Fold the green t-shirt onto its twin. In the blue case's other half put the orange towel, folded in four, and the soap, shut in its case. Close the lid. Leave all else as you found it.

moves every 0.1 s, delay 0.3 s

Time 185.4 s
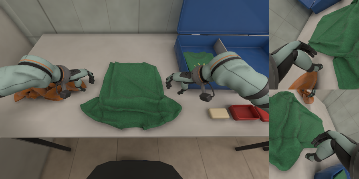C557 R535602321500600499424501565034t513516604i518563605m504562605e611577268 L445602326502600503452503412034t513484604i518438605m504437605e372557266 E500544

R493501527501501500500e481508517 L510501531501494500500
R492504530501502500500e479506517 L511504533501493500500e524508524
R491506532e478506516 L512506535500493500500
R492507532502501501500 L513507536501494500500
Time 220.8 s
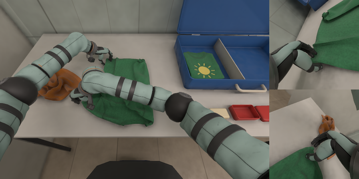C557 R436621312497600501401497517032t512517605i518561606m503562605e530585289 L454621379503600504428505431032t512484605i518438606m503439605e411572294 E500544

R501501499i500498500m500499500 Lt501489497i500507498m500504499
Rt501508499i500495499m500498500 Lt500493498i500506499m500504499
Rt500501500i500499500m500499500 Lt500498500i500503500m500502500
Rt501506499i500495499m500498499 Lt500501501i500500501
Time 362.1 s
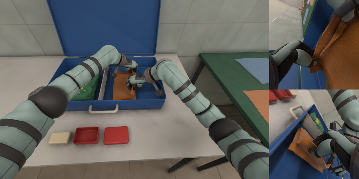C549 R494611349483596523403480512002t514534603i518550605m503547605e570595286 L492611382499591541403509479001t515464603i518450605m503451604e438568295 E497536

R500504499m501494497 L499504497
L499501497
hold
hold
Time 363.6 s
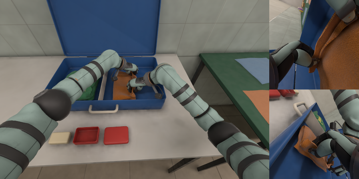C548 R494615349483596523403480512002t514534603i518550605m503547605e569597285 L491615382499591541403509478001t515464603i518450605m503451604e438569295 E497536

R502499499t499487502i499508500m500510501 L501499497t498515501i500492500m500491500
R502498499t499485501i500511500m500510501 L502498497t499516501i500490500m500491500
R503497499t500490500i500508500m500507500 L503497497t500509500i500493500m500494500
R504497499t500497500i500503500 L503497497t500503500i500497500
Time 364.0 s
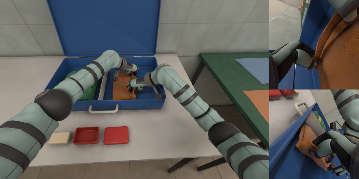C549 R494615349483596523403480512011t513528604i518552605m503552605e570597285 L492616382499591541403509478012t513472604i518448605m503447605e439569295 E497536

R504498499 L504497498t500499500
R504497499t500501500i501500500m500501500 L504496498t500499500m500499500
R505496499500500499500i500501500 L505496497
R505496499e499499500 L506496497
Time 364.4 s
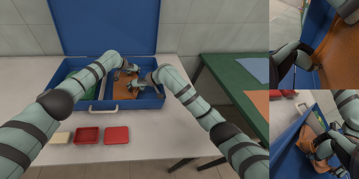C549 R496615349483596523403480512027t513519605i518559605m503559605e571597285 L494615382499591541403509479027t512481604i518441605m503441605e441569295 E497536

R506495500500500498500e499498501 L507495497
R506495499500501497500 L507494497
R505494499499501497500 L505494497
R504491499499500497500t500497500i500502500m500503500 L504492496t500503500i500497500m500497500
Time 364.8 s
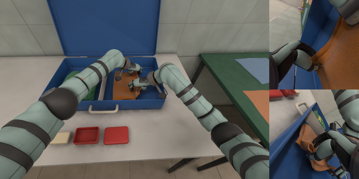C548 R499614349485596523402482513027t513520604i518560605m503559605e572597285 L497614382499591541403509478027t513480604i518441605m503440605e445567295 E497536

R503487499500500497500t500496500 L501487496
R501482498i500502500 L498482495t500503500i500497500
R500477497500500498500t500498500 L497476494e485492504
R501473497 L496471493e484489504
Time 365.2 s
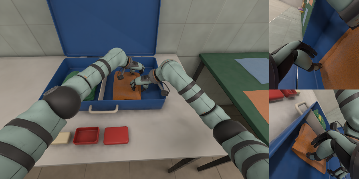C548 R501611349489597522402486513031t513518604i518561605m503561605e573594286 L499611382499591541403509478031t512482604i518439605m503438605e445566295 E497536

R501472496500500499500 L495471493500501499500e485491502
R502473496499501499500t500498500i500503500m500503500 L494471492500501498500t500503500i500498500m500498500e485492501
R505476495499503500500t500495500i500505500m500505500 L490474490500498497500t500506500i500495500m500495500e479494500
R509477494499505500500m500505500 L484475488500496497500e472494499
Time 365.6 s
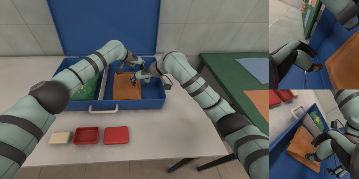C549 R501600348491597522402488513034t513516604i518562605m503562605e575588290 L498600380500591541403509479033t512483604i518438605m503437605e437562297 E497536

R513478491498508501500 L476475485499494496500
R518478490497511501500 L469475482498491495500
R521479490497513501500 L464476481498489494500
R522480490497514501500 L463477480498489494500
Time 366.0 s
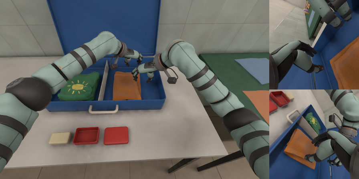C548 R507589345493598520404488524043t512512604i518567605m503567605e580583291 L489588375502591541405514471043t512489604i518433605m503433605e423559296 E497536

R521482491497514501500 L465480481498489494500
R518485492497512501500 L468482484498490495500
R513489494498509501500 L476487488498493496500
R509493496498506500500 L485492492499495497500
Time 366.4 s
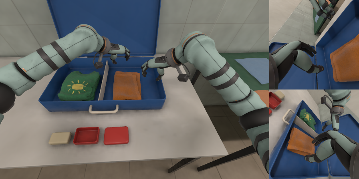C548 R515582342495598518410488542043t512511604i518567605m503568605e590578289 L475580368503592539412521457044t512489604i518433605m503432605e403556290 E497536

R505496498499503500500 L492496496499497499500
R501498499500501500500
hold
R500498498
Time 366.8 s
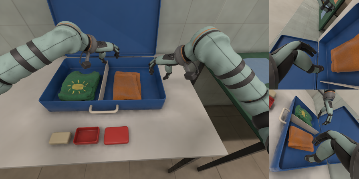C548 R520579340496599516415488551043t512511604i518567605m503568605e594575287 L468577364503593538417524449044t512489604i518433605m503432605e396555286 E497536

R500498498 L500498499
hold
B499503500
B495513500
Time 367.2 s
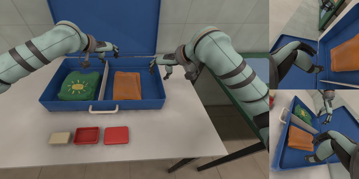C548 R520579340496599516415488551043t512511604i518567605m503568605e594575287 L468577364503593538417524449044t512489604i518433605m503432605e396555286 E497536

B490527500
L494497496 B486539500
B483548501
B481553501
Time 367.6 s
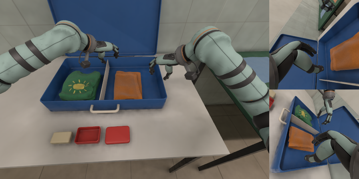C549 R519580340495599515415488551043t512511604i518567605m503568605e591574286 L467577364503593537417523449044t512489604i518433605m503432605e393554284 E497536

B481554501
B482550501
B484543501
B488532501
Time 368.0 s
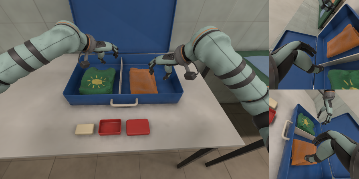C548 R520579340496599516415489551043t512511604i518567605m503568605e595575288 L468577364504593538417524450044t512489604i518433605m503432605e396555286 E497536

B493520500
hold
hold
hold
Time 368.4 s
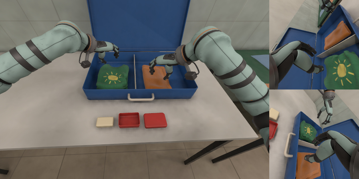C548 R521579341497599516415489551043t512511604i518567605m503568605e596575288 L469577365504592538417524450044t512489604i518433605m503432605e398555287 E497536

hold
hold
hold
hold
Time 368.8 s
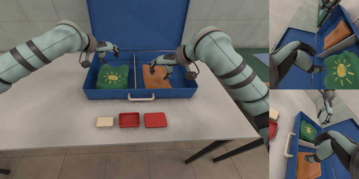C549 R519579340496599516415488551043t512511604i518567605m503568605e593575287 L468577364503593537417523449044t512489604i518433605m503432605e395554285 E497536

hold
R497501496499504500500i500501500 L492498496499497499500
R492503492498507501500t500494500i500506500m500506500 L480497491498495499500
R488504489498510501500t500491500i500509500m500509500 L471496487498493498500
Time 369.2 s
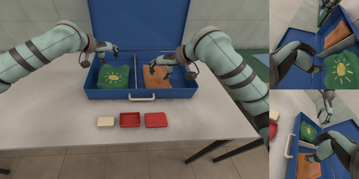C548 R520579340496599516415488551043t512511604i518567605m503568605e594575287 L468577364503593538417524449044t512489604i518433605m503432605e396555286 E497536

R485506488498512501500i500508500 L465495485497491497500
R484507487498513501500 L460496484496489497500
R483508486497513501500 L458496483496488497500
R482508486497514501500 L455495482496488497500
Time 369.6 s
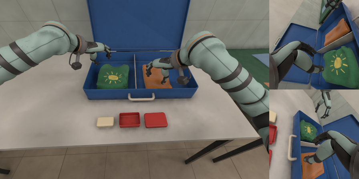C548 R514583336497599513425489566059t512504604i518575606m503576605e593575288 L454576359502594534425524438044t512489604i518433605m503432605e386553279 E497536

R481509486497515501500 L452495481495488497500
R480509485497514501500 L451495480495487497500
R480509486497513501500 L452495481495487497500
R480509487497512501500 L453495481495487497500
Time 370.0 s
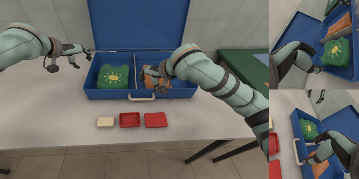C548 R507587331498600509440492579061t512503604i518576605m503576605e588575291 L436575352501596529438524425044t512489604i518433605m503432605e374549265 E497536

R480510488498511501500e476505508 L455495482496487497500
R480510488498511500500e475505507 L459495483496489497500
R479510488498510500500 L463496485496490498500
R477511489499509500500 L468496487497491498500
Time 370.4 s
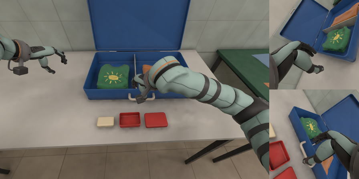C548 R498591325499600506456494590061t512503604i518576605m503576605e579575296 L414573343501597523456521413044t512489604i518433605m503432605e366542250 E497536

R475513488499509500500 L474496489497493499500
R473512488499509500500 L482496492498495499500
R473512489498509501500 L490498495499497500500
R473513489498509501500 L496498497
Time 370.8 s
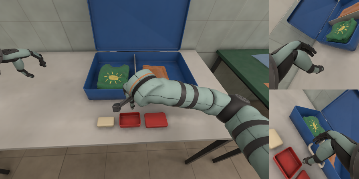C548 R487598320500600503470497595061t512503604i518576605m503576605e566576299 L400572338502598518468518407044t512489604i518433605m503432605e364536240 E497536

R474513489499508500500 L500498498500499500500
R475511489500507500500
R478509490500507501500
R481508492499506501500
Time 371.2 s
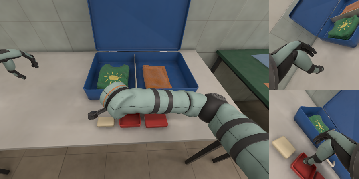C548 R475604316500600501483499599061t512503604i518576605m503576605e552577299 L397572336502598517472517406044t512489604i518433605m503432605e364534237 E497536

R485507493499504500500e481497498
R490504495500503500500e487493501
R494502496e492492502
R498500498500501501500
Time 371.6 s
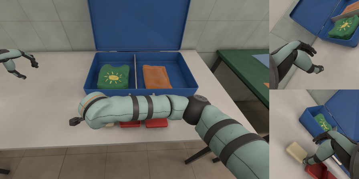C548 R465609312500600500493500600061t512503604i518576605m503576605e541577298 L397572336502598517472517406044t512489604i518433605m503432605e364534237 E497536

R500498499
hold
hold
hold
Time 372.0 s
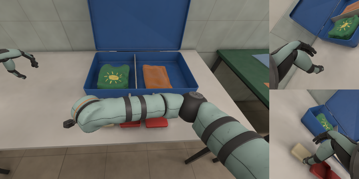C548 R464610312500600500494500600061t512503604i518576605m503576605e539575299 L397572336502598517472517406044t512489604i518433605m503432605e364534237 E497536

hold
R502498499 L502498500
L503499500
R502498499 L502499500
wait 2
R501504498i500499500m500499500
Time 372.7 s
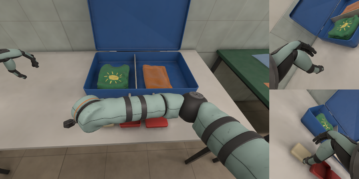C548 R464609312500600500494500600061t512503604i518576605m503576605e539575299 L397572337502598517472517406044t512489604i518433605m503432605e364535238 E497536

R501510498
R501513499
R502515499t500501500
R501515499
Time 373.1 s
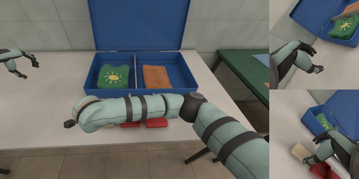C548 R464612312500600500494500600061t512502604i518576605m503576605e540576298 L397572337502598517472517406044t512489604i518433605m503432605e364535238 E497536

R501513499500500500500
R501511499
R501509499
R501507499
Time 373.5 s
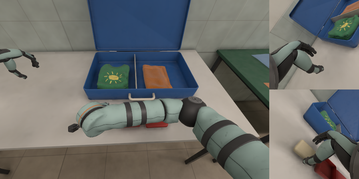C548 R464618312500600500494500600060t512503604i518575605m503576605e540580296 L397572337502598517472517406044t512489604i518433605m503432605e364535238 E497536

R501505498
hold
R501499499
hold
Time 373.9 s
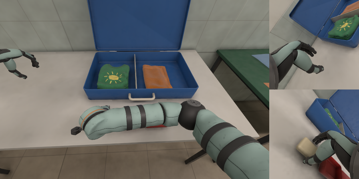C548 R464623312500600500494500600060t512503604i518575605m503576605e541582296 L397572337502598517472517406044t512489604i518433605m503432605e364535238 E497536

hold
Rt500503500i500498500m500497500
Rt500505500i500496500m500495500
Ri500496500
Rt500504500i500498500m500499500
Rt500508500i500495500m500498500
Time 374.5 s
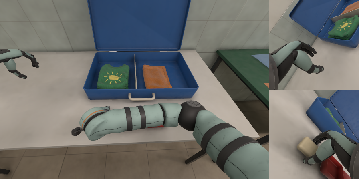C548 R464623311500600500494500600056t513505604i518574605m503573605e541582296 L397572337502598517472517406044t512489604i518433605m503432605e364535238 E497536

Rt500501500i500499500m500499500
Rt500502500i500498500m500497500
Rt500504500i500495500m500495500
Rt500504500i500495500m500495500
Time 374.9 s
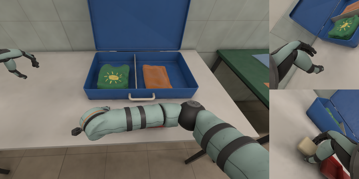C548 R464623311500600500494500600046t513511604i518569605m503571605e541582296 L397572337502598517472517406044t512489604i518433605m503432605e364535238 E497536

Rt500504500i500495500m500495500
Rt500502500i500499500m500499500
Rt500507499i500497499m500499499
Rt501512498i500494499m500498499
Rm500497499
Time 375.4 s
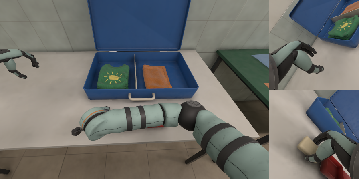C548 R464623311500600500494500600043t513511605i518567606m503567606e541582296 L397572337502598517472517406044t512489604i518433605m503432605e364535238 E497536

Ri500492499m500495499
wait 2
R501494499t500511499
R501490499
R501487499
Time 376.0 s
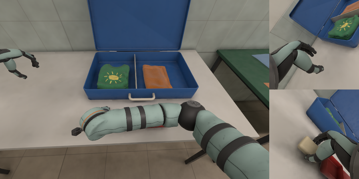C548 R464623311500600500494500600042t513513604i518567605m503567605e541582296 L397572337502598517472517406044t512489604i518433605m503432605e364535238 E497536

R502486499
R502486499
R502486499
R505487500
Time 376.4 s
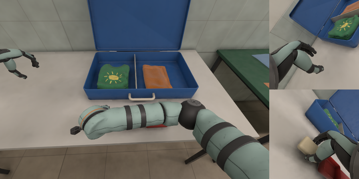C548 R464620311500600500494500600042t512512604i518567605m503567605e541580296 L397572337502598517472517406044t512489604i518433605m503432605e364535238 E497536

R508488500
R512489500
R515490500
R517492500
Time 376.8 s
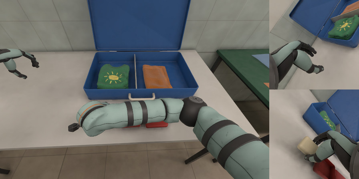C548 R466614312500600500494500600042t512512604i518567605m503567605e542578298 L397572337502598517472517406044t512489604i518433605m503432605e364535238 E497536

R518494500
R519496500
R519498500
R520498501
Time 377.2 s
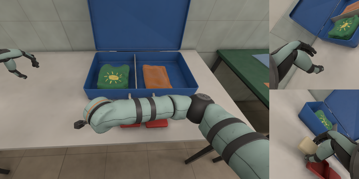C548 R472611312500600500494500600042t512512604i518567605m503567605e548577299 L397572337502598517472517406044t512489604i518433605m503432605e364535238 E497536

R521498501
R520498500
R517499500
R514500500
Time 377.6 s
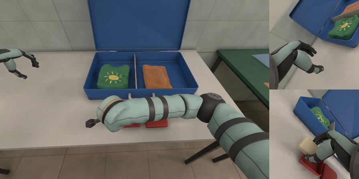C548 R481611313500600500494500600042t512512604i518567605m503567605e557577299 L397572337502598517472517406044t512489604i518433605m503432605e364535238 E497536

R512500500
R510502499
R508503499
R507502500
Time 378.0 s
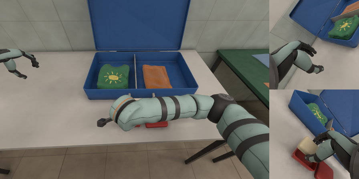C548 R487611313500600500494500600042t512512604i518567605m503567605e563577299 L397572337502598517472517406044t512489604i518433605m503432605e364535238 E497536

R505501500
Rt502512498
hold
R501498498
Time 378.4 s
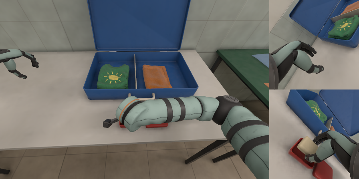C548 R491613314500600500494500600042t512512604i518567605m503567605e566578298 L397572337502598517472517406044t512489604i518433605m503432605e364535238 E497536

hold
hold
R501500498
R501503498
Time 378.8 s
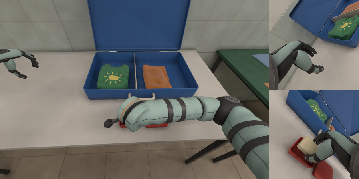C548 R491613313500600500494500600041t514513604i518567605m503567605e566578298 L397572337502598517472517406044t512489604i518433605m503432605e364535238 E497536

R501504498
R502504498
R502504498t500511499
R501503498
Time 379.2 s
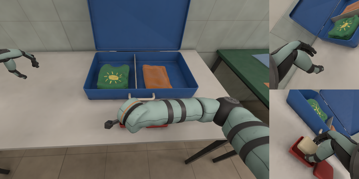C548 R491615313500600500494500600041t514513604i518567605m503567605e567579297 L397572337502598517472517406044t512489604i518433605m503432605e364535238 E497536

R500502499
hold
R501499499
hold
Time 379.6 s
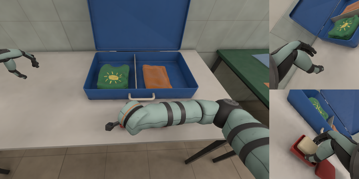C548 R491617313500600500494500600042t513512605i518567605m503567605e567581297 L397572337502598517472517406044t512489604i518433605m503432605e364535238 E497536

hold
Rt500509499i499495500m500497500
Rt500503500i500498500m500499500
Rt500499500i500501500m500501500
Rt500498500m500501500
Rt500498500i500502500m500502500
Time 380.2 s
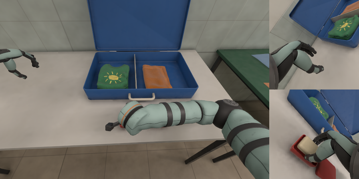C548 R491617313500600500494500600042t513512605i518567605m503567605e567581296 L397572337502598517472517406044t512489604i518433605m503432605e364535238 E497536

Rt500498500i500502500m500503500
Rt500496500i500504500m500504500
R501499499i500503500m500502500
Rt500498500m500501500
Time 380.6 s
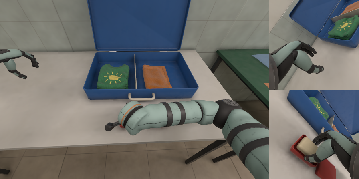C548 R491617313500600500494500600046t513510605i518568605m503569605e567581296 L397572337502598517472517406044t512489604i518433605m503432605e364535238 E497536

hold
hold
hold
hold
